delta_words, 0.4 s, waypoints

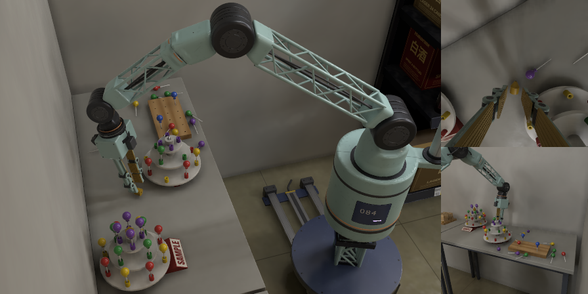R -298 1334 1213, 20 98 -6, 29 0 96, 38. Base. Camera 1397, 0 69 72, 100 0 0

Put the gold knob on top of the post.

R down 34 tipaway 0
